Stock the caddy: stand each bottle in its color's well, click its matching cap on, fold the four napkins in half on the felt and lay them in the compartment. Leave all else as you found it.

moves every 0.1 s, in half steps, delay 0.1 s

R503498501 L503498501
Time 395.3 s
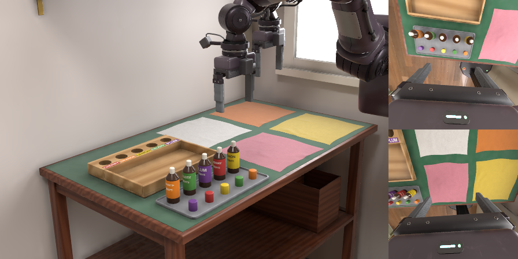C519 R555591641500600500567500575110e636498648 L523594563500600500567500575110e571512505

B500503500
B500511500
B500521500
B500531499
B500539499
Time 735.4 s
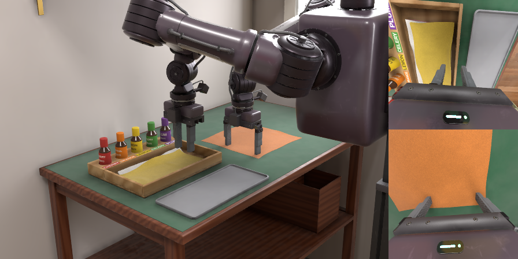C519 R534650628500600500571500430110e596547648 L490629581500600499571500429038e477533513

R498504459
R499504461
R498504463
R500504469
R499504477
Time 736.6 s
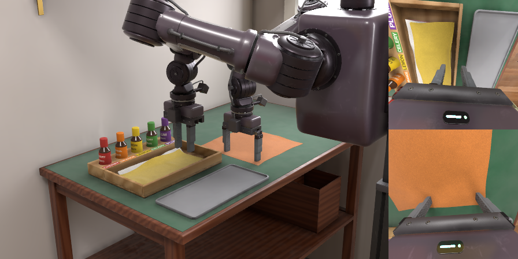C519 R533650617500600500571500430110e591548647 L490629581500600499571500429038e477533513

R506478501501500502490 L519504523
R514476517501500502487 L529504534
R526482533498500501473 L534504542
R532488543 L538504549503500501500
R535490547500500500460 L541506552
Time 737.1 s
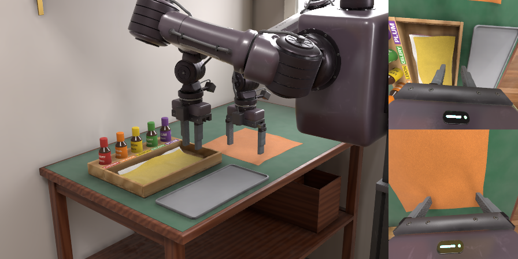C519 R537645623499600500571500430098e600545649 L497631591500600500571500429038e480535524

R533490548500500500470 L541508552e530506562
R533490548500500500472 L541508552500498500500
R533490548 L539506551
R533492548500498500494 L539506551
R535496547 L539506551
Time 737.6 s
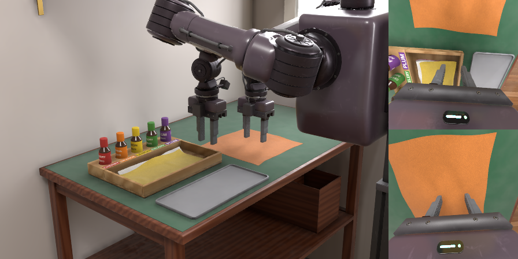C519 R546643637499600500572500430049e613544652 L509633606500600500571500430038e489537540

R535502547500500500495 L539508551
R533502548 L541512550
R533502548502500499496e529494501 L541516545
R533504548 L540528534
R532504546 L538540523
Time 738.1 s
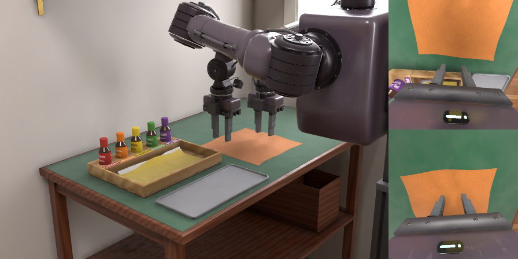C519 R556644651499600500572500430040e623544653 L520638620500600500571500430038e500542553

R526508538 L531542516
R520512528 L523534509
R511514514 L512526504
R505514504500502500497 L503520498
R502508499 L501510497
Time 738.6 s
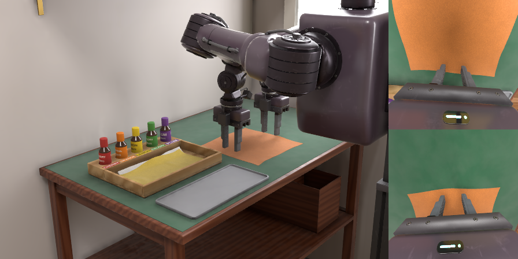C519 R561648658500600499571500430040e627545653 L525648623500600500571500430038e505549557

hold
hold
L500498496
hold
R501498497
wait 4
R499498498 L500500496e504494502
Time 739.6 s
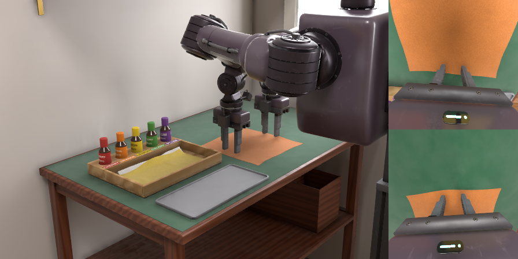C519 R561648658499600499571500430037e627546653 L525648623500600500571500430038e505549557

Le503496501
R499498498
hold
hold
hold
R501506497 L500508496
